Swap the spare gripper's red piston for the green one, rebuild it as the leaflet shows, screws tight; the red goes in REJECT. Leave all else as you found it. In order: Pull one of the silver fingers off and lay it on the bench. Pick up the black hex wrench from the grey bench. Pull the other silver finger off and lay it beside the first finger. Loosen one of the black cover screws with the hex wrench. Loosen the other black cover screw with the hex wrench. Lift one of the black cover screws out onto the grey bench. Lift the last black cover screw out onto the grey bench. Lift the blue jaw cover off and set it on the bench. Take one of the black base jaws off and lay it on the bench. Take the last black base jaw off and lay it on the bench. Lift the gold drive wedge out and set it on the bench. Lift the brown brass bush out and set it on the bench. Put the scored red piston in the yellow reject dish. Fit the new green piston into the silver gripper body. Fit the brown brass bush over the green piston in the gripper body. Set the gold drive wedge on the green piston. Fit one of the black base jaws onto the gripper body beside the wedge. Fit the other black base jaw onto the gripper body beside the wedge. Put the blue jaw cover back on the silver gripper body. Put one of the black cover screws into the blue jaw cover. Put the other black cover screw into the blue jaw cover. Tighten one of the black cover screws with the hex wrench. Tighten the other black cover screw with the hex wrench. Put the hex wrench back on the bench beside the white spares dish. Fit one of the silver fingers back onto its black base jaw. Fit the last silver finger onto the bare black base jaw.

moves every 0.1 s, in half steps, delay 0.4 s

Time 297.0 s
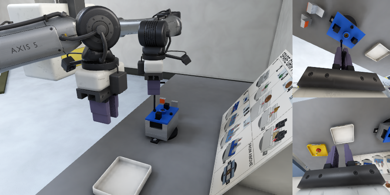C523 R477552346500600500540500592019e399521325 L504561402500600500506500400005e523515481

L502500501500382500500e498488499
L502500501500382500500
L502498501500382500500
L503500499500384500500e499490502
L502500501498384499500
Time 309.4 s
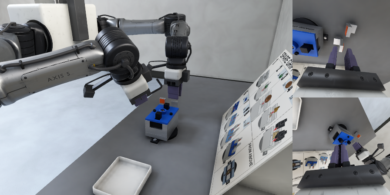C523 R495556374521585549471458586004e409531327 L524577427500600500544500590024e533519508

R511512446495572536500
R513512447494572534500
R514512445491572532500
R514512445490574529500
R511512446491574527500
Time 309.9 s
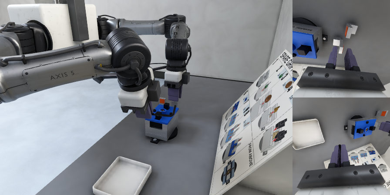C523 R498560360515592535541462583004e412527327 L525577427500600500544500590024e533520508

R511510446490576524500
R512512444488576521500e519488504
R512512444486576520500e519484504
R513514447486574515500
R511518451486572512500
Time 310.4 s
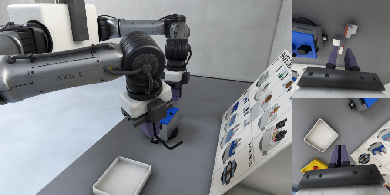C523 R501563346508598520591484539004e416525328 L524577427500600500544500590024e533520508

R510528455487566511500
R509542461488556509500
R506564474491538507500
R502584485495522501500
R499602495497510501500
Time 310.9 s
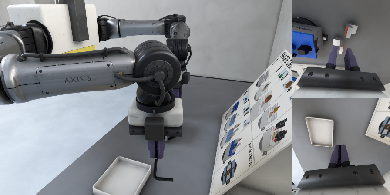C523 R504567332502600505597499476004e421524329 L525577427500600500544500590024e533520508

R498606499e506540506
R500580500e509524505
R502542501500500500520e502514504
R501516498e499508502
Re497504501
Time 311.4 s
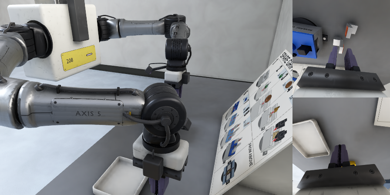C523 R505590328499600500590501457004e424532331 L524577427500600500544500590024e533520508

hold
hold
L500500500
hold
hold
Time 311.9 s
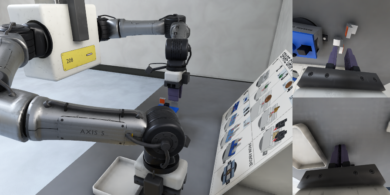C523 R505595328500600500590501457009e425534331 L525577427500600500544500590024e533520508

hold
hold
R502480501 L500514500
R502454501 L500530500
R500424500 L500546500
R496408500500498500540e488458493 L501548498
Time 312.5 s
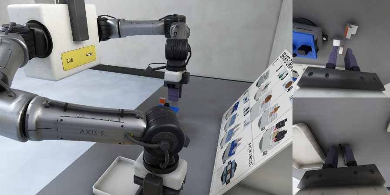C523 R505595328499600500591501458024e425534331 L524577427500600500544500590024e533520508

R483408513500494500540e478458490 L500538500e498512496
R468420527500490500540e465464489 L500524500e500504493
R450434542500484500540 L500510500e499504497
R436444550500480500540
R430448556500478500540
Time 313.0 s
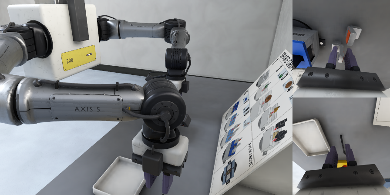C523 R504577329500600500591500459024e422527330 L525587427500600500544500590024e533525507

R430450556502478501540
R432448557502478501537
R433448555502478501500
R437454551502480501500 L500500500
R446460545502482501500
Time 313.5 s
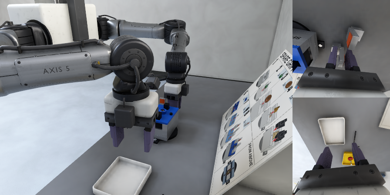C523 R490563341500600499596499473061e411521327 L524589427500600500544500590024e533526507

R461472530500488500500
R477482519500492500500 L500500500500500500476
R490492508
hold
hold
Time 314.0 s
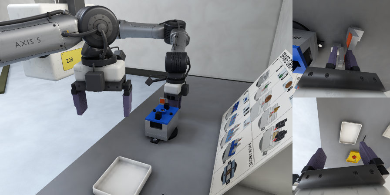C523 R473550354501600500600499491093e398518325 L524589427500600500544500590024e533526507

hold
hold
hold
hold
L500478500
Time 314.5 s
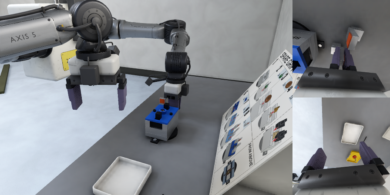C523 R472549355501600500600499493093e397518325 L524589427500600500544500590011e533526507

L500454500
L502424501
L501408498
L498404492e496442495
L492416482
L482436464
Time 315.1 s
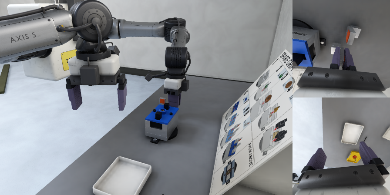C523 R472549355500600500600500493093e397518325 L524580427500600500544500590011e533521508

L473456447
L464476428
L459490416
L454498408
L456502409e458498410
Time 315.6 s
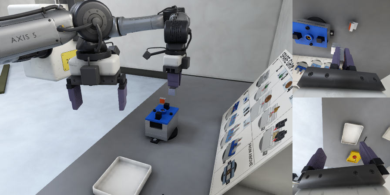C523 R472549355500600500600500493093e397518325 L521561420500600500544500590011e531511501

L463512425
L474522445
L487528471
L494524490
L501514498
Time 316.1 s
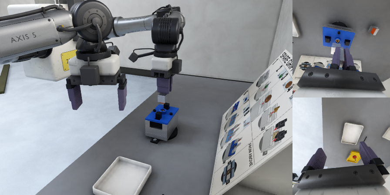C523 R472549355500600500600500493093e397518325 L511560398500600500544500590011e521511479

L502504501
hold
hold
L500502500
L500508500
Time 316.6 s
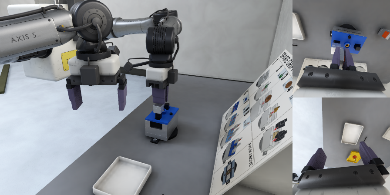C523 R472549355500600500600500493093e397518325 L509565394500600500544500590011e519514475

L500512500
L500512500
L500512500
L500512500
L500510500
L500510500
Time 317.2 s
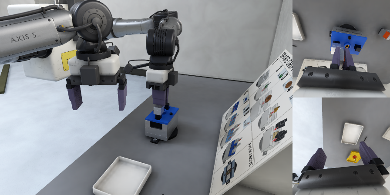C523 R472549355500600500600500493093e397518325 L509567394500600500544500590011e520515475

L500508500
L500504500
hold
hold
L500510500
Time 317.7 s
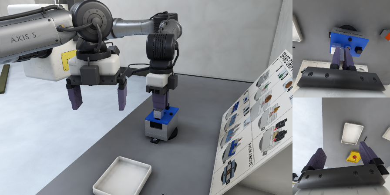C523 R472549355500600500600500493093e397518325 L509570394500600500544501590011e520517475

L500518500
L500524500
L500532500
L500536500
L500542500
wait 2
L499538502
hold
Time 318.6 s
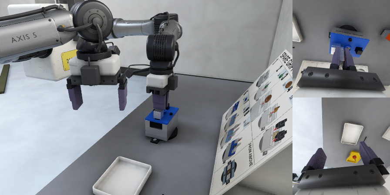C523 R472549355501600500600499493093e397518325 L509571394500600499544501590011e520517475

hold
L499524502
L499510502
L499500502e498494496
L499490502e498488496
L499488502e498488496
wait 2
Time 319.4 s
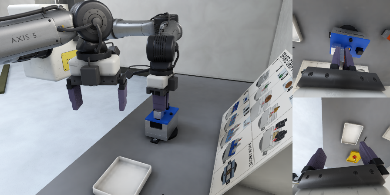C523 R472549355500600500600500493093e397518325 L509571394500600499544501590011e520517475

hold
hold
L500500500500500500500
hold
hold
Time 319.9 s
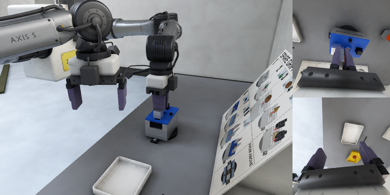C523 R472549355500600500600500493093e397518325 L509570394500600499544500590011e520516475

hold
L500498500500500500513
hold
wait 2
L500502500
hold
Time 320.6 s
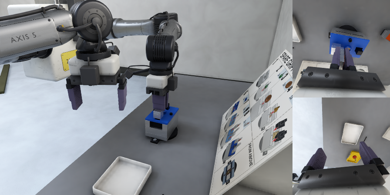C523 R472549355500600500600500493093e397518325 L509570395500600500544500590012e520517475

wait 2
L500472500
L501442503
L504424514
L504432533502500501500
L506454564e527464560
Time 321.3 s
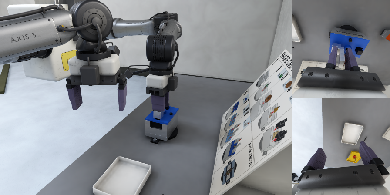C523 R472549355500600500600500493093e397518325 L509570394500600500544500590024e520517475

L511482595
L514498610
L513502612
L512510602
L509522591
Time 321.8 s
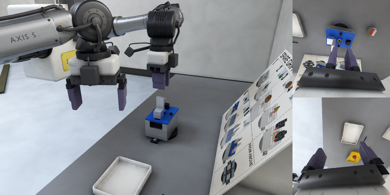C523 R472549355500600500600500493093e397518325 L510555407500600500544500590024e525507487

L508544570
L505564547e511526541
L502578524
L501576510
L499558502
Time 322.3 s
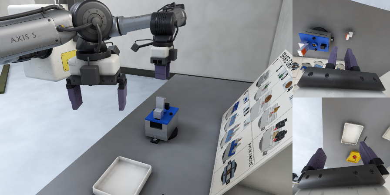C523 R472549355501600500600499493093e397518325 L513558430500600500544500590024e532508507

L500536500
L500516500
L500506500
hold
hold
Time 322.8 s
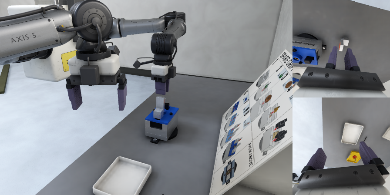C523 R472549355500600500600500493093e397518325 L513575435500600500544500590024e534517513

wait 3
L500516500
L502534501500498500500
L502550501
L501552498
L501544498
L500528500
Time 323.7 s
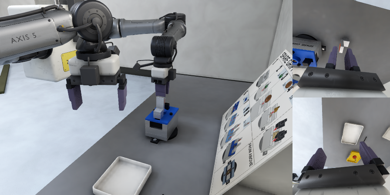C523 R472549355500600500600500493093e397518325 L513577435500600500544500590024e534519513

L500512500
L500504500
hold
L500500500500500500476
hold
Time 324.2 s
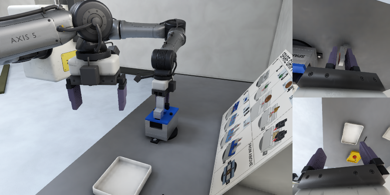C523 R472549355500600500600500493093e397518325 L513588435500600500543500590024e534526512

hold
hold
hold
hold
hold
hold
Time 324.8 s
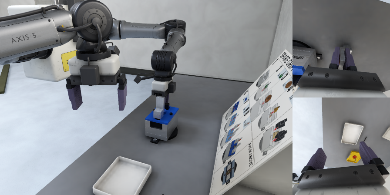C523 R472549355500600500600500493093e397518325 L513589435500600500543500590011e534526512

L500476500
Re500498500 L501448498e500464500
L501416498e499444502
L502402497
L500402488
L500416472
L499442446
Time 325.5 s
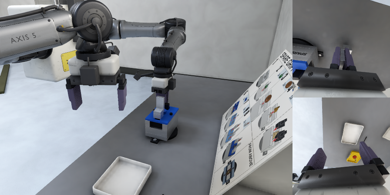C523 R472549355500600500600500493093e397518325 L514582434500600500543500590011e534519512

L499464423
L497484403
L498496397e469498403
L499512407e468506412
L500522428e473514431
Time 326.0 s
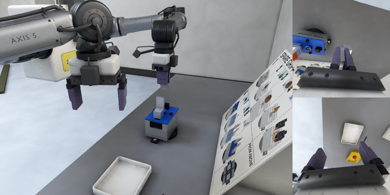C523 R472549355500600500600500493093e397518325 L514562429500600500543500590011e532511508

L500528461e484516460
L499526486
L501516498
hold
hold
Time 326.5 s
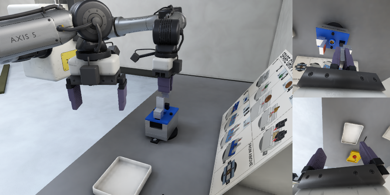C523 R472549355500600500600500493093e397518325 L513562404499600501543500590011e524512484

hold
hold
L499506502
L499510502500502500500
L499512502
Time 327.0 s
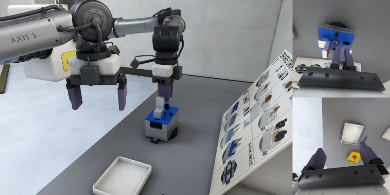C523 R472549355500600500600500493093e397518325 L513565403500600500543500590011e524513484

L500510500
L500512500
L500512500
L500512500
L500510500
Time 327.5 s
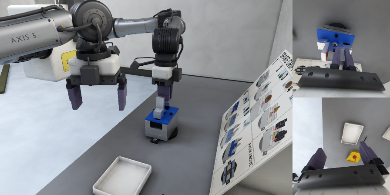C523 R472549355500600500600500493093e397518325 L513567404500600500544500590011e525515484

L500506500
L500504500
hold
hold
L500510500
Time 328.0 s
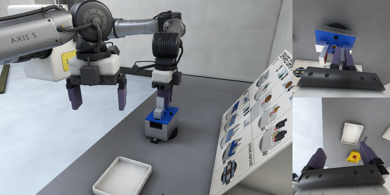C523 R472549355500600500600500493093e397518325 L513570404500600500544500590011e525516484

L500518500
L500526500
L500532500500500500500
L502538501
L502542501
L501540503
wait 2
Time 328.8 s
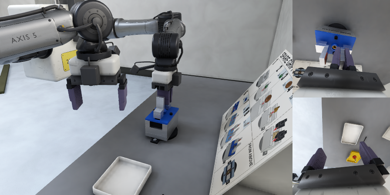C523 R472549355500600500600500493093e397518325 L513570403500600501544499590011e525516484

hold
L500526500
L500512500
L498500499
L498492499
L498490499
hold
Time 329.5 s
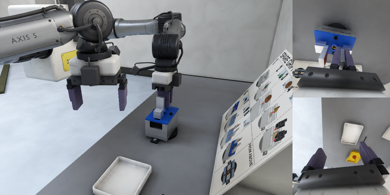C523 R472549355500600500600500493093e397518325 L513571403500600501543499590011e525517484

hold
L500500500500500500500
hold
hold
hold
hold
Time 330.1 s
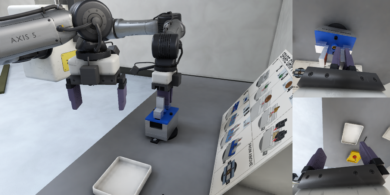C523 R472549355500600500600500493093e397518325 L513570403500600500544499590011e525517484

hold
hold
hold
L500500500500500500513
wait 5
L500474500
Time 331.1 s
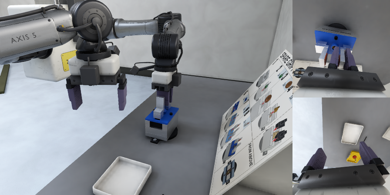C523 R472549355500600500600500493093e397518325 L513570403500600500544500590024e525517484

L500446500
L497426505
L492426518502500501540
L476442541502500501540
L461464565500500500540e518470552
L452480581500500500540e521474563
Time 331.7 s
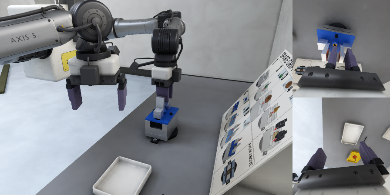C523 R472549355500600500600500493093e397518325 L513563404500600500544500590024e525512485

L451486587500500500540e520480565
L449488586502500501540e518486564
L450488584501500503540e514488559
L454488578501500503534e510486554
L460490567
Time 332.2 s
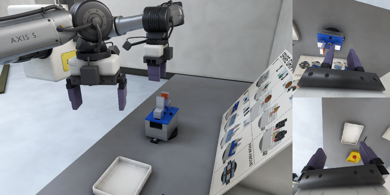C523 R472549355500600500600500493093e397518325 L506552416501600500544500590042e528506494

L472494548
L483496529
L490498513
hold
L500500500
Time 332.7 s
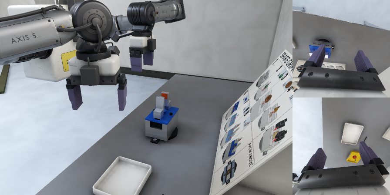C523 R472549355500600500600500493093e397519325 L493549437500600500544500590092e531502510

hold
hold
hold
hold
hold
